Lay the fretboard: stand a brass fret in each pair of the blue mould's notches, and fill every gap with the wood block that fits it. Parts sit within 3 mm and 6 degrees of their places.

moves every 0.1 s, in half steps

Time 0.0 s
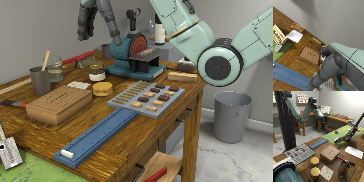C524 R472540437500600500419500559115t519487648i527625649m505626650r484626645e549548399

hold
R503500501 B501500500
R508500498 B503500501
R513500494 B507500502
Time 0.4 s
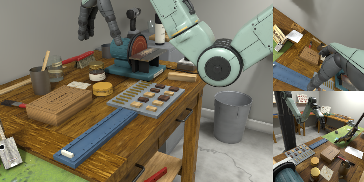C524 R472540437500600500419500559115t519487648i527625649m505626650r484626645e549548399

R515500491 B510500503
R518502491 B512500504
R522502489 B513500505
R524500490500502500500 B513500505
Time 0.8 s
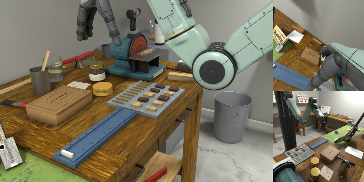C524 R471540436500600500419500558115t519487648i527625649m505626650r484626645e547551400

R524500493 B512500504
R523500496499502498500 B511500504
R518498499 B509500503
R512500500 B506500502
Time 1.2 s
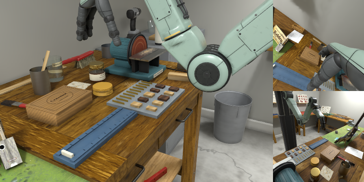C524 R471540437500600500419500558115t519487648i527625649m505626650r484626645e544553401

R508500502500502500500
R506498503
R504498502
hold
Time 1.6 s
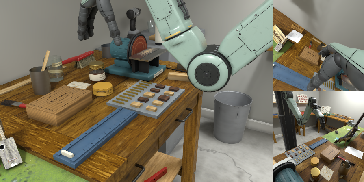C524 R472540437500600500419500559115t519487648i527625649m505626650r484626645e544553402

hold
hold
R500492500e500494500
R502478499e500480500
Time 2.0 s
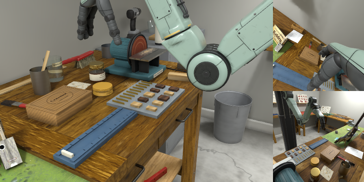C524 R472539437500600500419500559115t519487648i527625649m505626650r484626645e544552402

R502464499e500466500
R500454500e497456502
R500452500e495454503
R500454500e497458502
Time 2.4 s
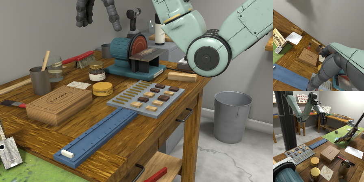C524 R472529437500600500419500559115t519487648i527625649m505626650r484626645e543543402

R500460500e500462500
R500462500e500460500
R500462500e502462499
R500464500e502462499
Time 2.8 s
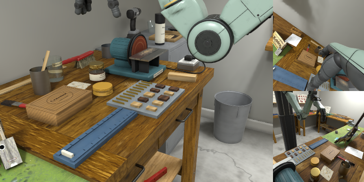C524 R472521437500600500419500559115t519487648i527625649m505626650r484626645e543534402

R500474500e507468496
R500488500
hold
hold
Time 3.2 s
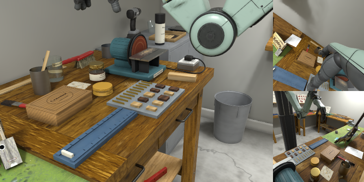C524 R472518437500600500419500559115t519487648i527625649m505626650r484626645e544530402

hold
hold
hold
Ri499500500m500492500r500498500
Ri496500500m500469494r500477500
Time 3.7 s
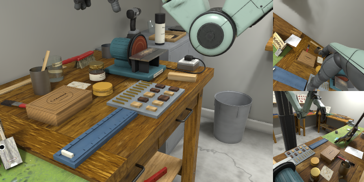C524 R472518437500600500419500559115t519487648i527625649m505624650r484626645e544530402

Ri494500499m501441472r501439484
Ri494500499m502440447r502429448
Rm502465454r502454439
Rr502487456
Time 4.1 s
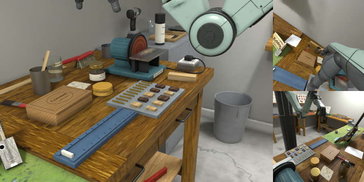C524 R472518437500600500419500559084t519487647i520625648m507554601r486549597e544530402

Rm501497492r501499484
Rm501499494r501500495
hold
Rr500500499
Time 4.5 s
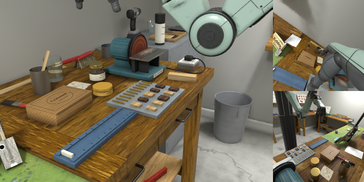C524 R472518437500600500419500559083t519487647i520625648m508552590r487548580e544530402

R501504502500502500500t500502501i500491502
R502514508501506502500t500506501i500488502
R502526512501510502500t500509501i500487501
R505534518501516502500t500511501i500489500
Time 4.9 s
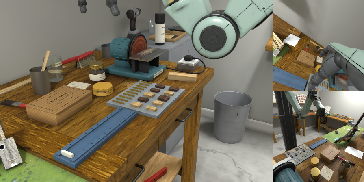C524 R472521439499600500422499562072t520492648i520612650m508552590r487548580e546532401

R506540519500520504500t500509501i500490500
R505542520501524506500t500506499i500490495
R505542520503526505500t500505498i500489489
R506542519502528503500t500507499i501490484
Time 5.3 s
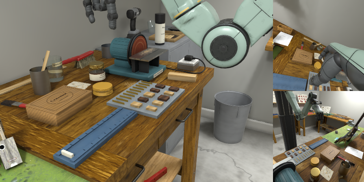C524 R473530443496600501434496575053t520503649i520597644m508552590r487548580e551537398

R506542519502530503500t500508499i502491486
R505540520503530505500t500509495i502492492
R504542519503532505500t501510487i502491497
R505542518503534505500t502511482i501490500
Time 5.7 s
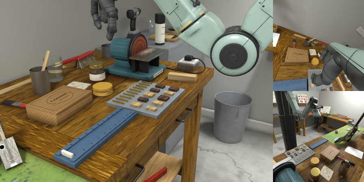C524 R474538447493600503451494587037t520513646i522586631m508552590r487548580e556541395

R506542519504534507500t501510486i501490500
R505542520504534507500t501510493
R506542519503536505500t501509498i501495500
R505542518501536506500t501507499i501496500
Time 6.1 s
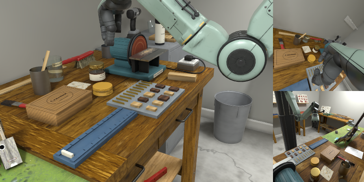C524 R476549453490599508480490598016t522529629i524575631m508552590r487548580e558543392

R504542519501536506500t500506499i500497500
R505540520503536505500t500507500
R506540519503536505500t500505500
R505542518503536505500t500504498i501494497m500500498r500500498
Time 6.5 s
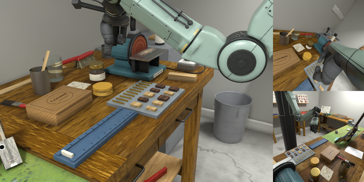C524 R476557456488599512505489599007t523536629i524572631m508552590r487548580e558542391

R504540519503534505500t500499500i500499500m499500500r500501500
R505540520503532505500t500502501i500501501m500500501r500500501
R506542519503532505500t500502500i500499500m500500501r500500501
R505542518501530506500t499500500i500501500
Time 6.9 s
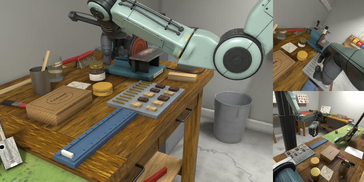C524 R477566461488598517531488594004t523538629i524571631m508552590r487549580e555541392

R504540519501530506500t500502500
R505540520502528503500
R505542520502526503500t500502500
R504542519500522504500
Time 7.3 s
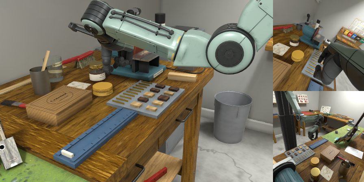C524 R478576466488597521552488585002t523541629i524571630m508552590r487548580e551538394

R504542516499520503500
R504542516501516502500
R503544514501510502500
R503544514
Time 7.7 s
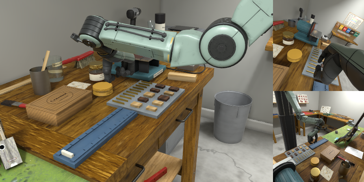C524 R480587470489597523564489576002t522541629i524571630m508552590r487548580e548536397

R502542512501502502500
R502544508
R503544505
R501544502
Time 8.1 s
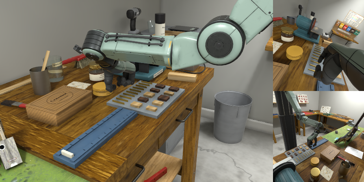C524 R480596472489597523565489575002t522541629i524571630m508552590r487548580e548535398

R500538500
R500526500
R500516500
R500508500
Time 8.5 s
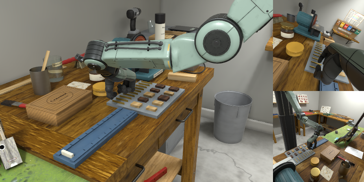C524 R480603472489597523565489575002t522541629i524571630m508552590r487548580e546534399

R500504500
hold
hold
hold
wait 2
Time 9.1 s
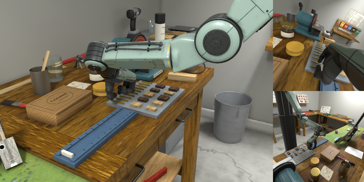C524 R480604472489597523565489575002t522541629i524571630m508552590r487548580e546533399

R504516500
R507530500499498498500
R503532501
R497526502
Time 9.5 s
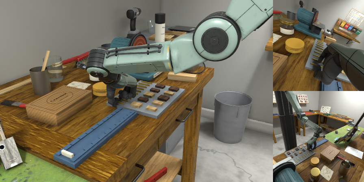C524 R481610472489597523564489576002t522541629i524571630m508552590r487548580e545533399

R497522502
R498516501
R500508500
R502508499t500500501i500499501
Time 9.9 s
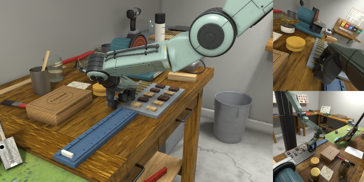C524 R480612472489597523564489576001t522542628i524571630m508552590r487548580e543530400

R503508501t500503501i500496501
R504508502
R505508504t500504501i500495500
Rt500503501i501495500
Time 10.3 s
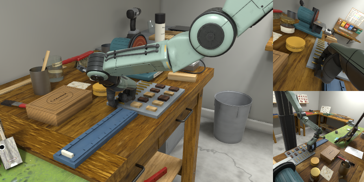C524 R480612473489597523564489576000t522546628i525566631m508552590r487548580e543530401

R504508502t500503500i501495500
Rt500504500
Rt500500499i500500499
Rt500502498i500497498m500500498r500500499
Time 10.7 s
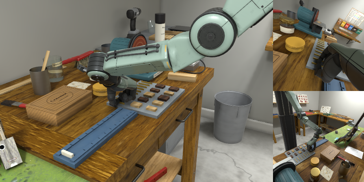C524 R481612473489597523564489576000t522547628i525564630m508552589r487548580e543530401

Rm500500497r500500497
R502506499m500500497r500500497
R502500499t501503499m500500497r500500497
R502494499t501504498i501496498m500500497r500501497
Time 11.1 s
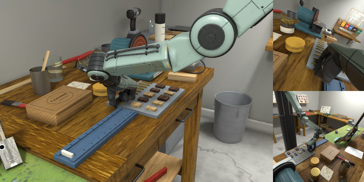C524 R481612473489597523564489576000t522547628i525563630m508552585r487549576e544531401

R503486498m500500497r500501497
R504478495t501505498i501495498m500500497r500501497
R506468490t501504498i501496498m500500496r500500497
R506462483m500500496r500501497
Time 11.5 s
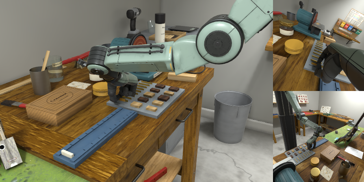C524 R482606472489597523564489576000t523547628i526563631m508552581r487550572e547534399

R510472469t501505498m500500496r500501497
R515488454t500506497i500495497m500500497r500501497
R516498447t501507496i501493496m500501497r500501497
R515500445t501508496
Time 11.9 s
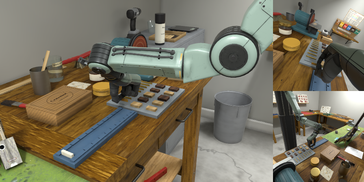C524 R485603461489597523564489576000t522547628i526563631m508553577r487551568e554540393

R516504447t502509495i502491495m500501499
R516510452t501510495i501491494
R510518469t501511495i501490494
R505520488t501509496i501491495
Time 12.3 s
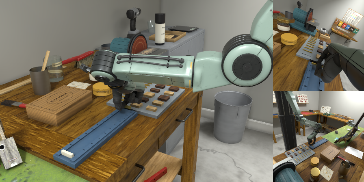C524 R487606453489597523564489576000t522548629i525563631m508554576r487551568e558544388

R502516499t502508496i502492495
R500510500t501504498i501495497m500501499
R498504501
hold
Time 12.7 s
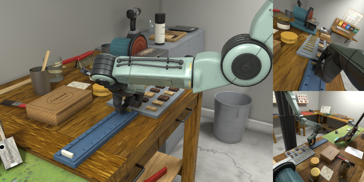C524 R487607453489597523564489576000t522547629i525563631m508555575r487551568e558543388

hold
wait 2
R500502500
R500506500501500502500
hold
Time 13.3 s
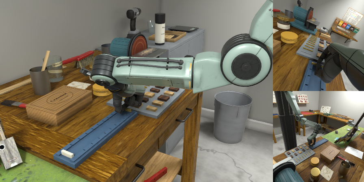C524 R487608453489597523564489576000t522547629i525563631m508555575r487551568e558543388

R500504500
hold
R502502503
hold
